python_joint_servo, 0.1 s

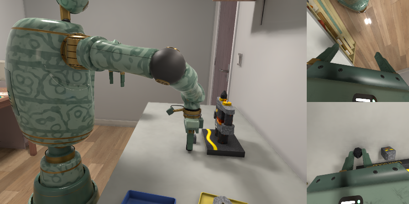R joints 92 70 -112 105 -121 77 -127, 421 -394 31, 0 0 -100, 61 79 0, 25. L joints 103 56 -96 128 125 -105 114, 382 219 183, 0 0 -100, -15 99 0, 110. Torso joints 328. Base. Camera -141 -972 422, 53 80 -26, 84 -55 2
right.servo_j([1.610, 1.227, -1.949, 1.830, -2.111, 1.337, -2.219])
right.gripper.move(0.025)
left.servo_j([1.800, 0.978, -1.674, 2.236, 2.181, -1.837, 1.982])
left.gripper.move(0.110)
torso.move(0.328)
base.move(0.000, 0.000, 0.000)

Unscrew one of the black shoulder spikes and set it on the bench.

right.servo_j([1.587, 1.216, -1.949, 1.814, -2.111, 1.308, -2.209])
right.gripper.move(0.019)
left.servo_j([1.800, 0.978, -1.674, 2.235, 2.181, -1.837, 1.981])
